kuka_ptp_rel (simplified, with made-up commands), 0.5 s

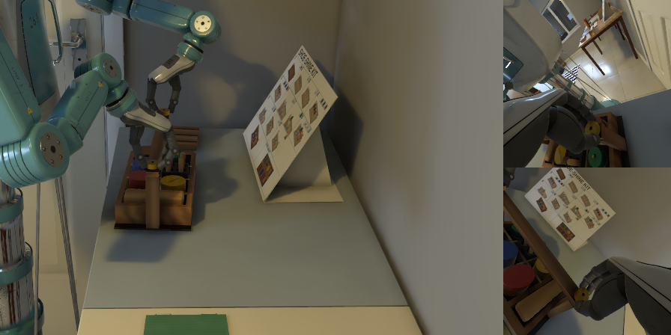R joints 23 13 -70 113 -8 -89 61, 328 12 159, 0 0 -100, 99 17 0, 19, tips 14 29 124, 23 64 125, 6 63 125. L joints 39 47 -50 80 88 -104 -126, 342 324 161, -1 -1 -100, 87 50 -1, 19, tips 14 -28 124, 25 -60 126, 5 -62 126. Torso joints 457. Base. Camera 389 -1411 800, 9 91 -41, 100 -8 5

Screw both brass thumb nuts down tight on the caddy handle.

R: PTP_REL {A1 3.99, A2 6.15, A3 -1.04, A4 2.04, A5 11.07, A6 10.98, A7 -12.28}
R: GRIP(25.6)
R: SET_thumb({thumb_x -2.9, thumb_y -18.7, thumb_z 5.3})
R: SET_index({index_x 1.2, index_y 10.3, index_z 2.4})
R: SET_middle({middle_x 0.2, middle_y 10.0, middle_z 3.3})
L: PTP_REL {A1 -4.07, A2 2.71, A3 4.68, A4 1.56, A5 3.63, A6 6.23, A7 10.64}
L: GRIP(25.2)
L: SET_thumb({thumb_x -0.8, thumb_y 19.3, thumb_z 4.2})
L: SET_index({index_x 2.7, index_y -13.0, index_z 2.6})
L: SET_middle({middle_x 0.1, middle_y -12.5, middle_z 3.2})
